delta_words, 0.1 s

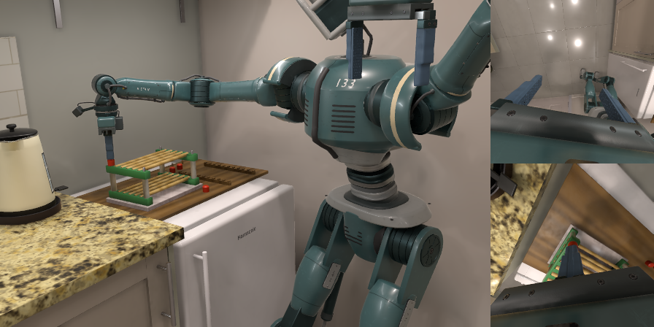R -419 376 1498, -2 100 -1, -19 1 98, 0. L 196 82 739, 0 100 0, -56 0 83, 110. Base. Camera 535, -1 27 96, 100 4 0

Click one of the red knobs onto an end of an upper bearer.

R right 1 up 1 away 3 tipright 1 open 1 L left 4 up 1 away 1 tipaway 0 B500500500
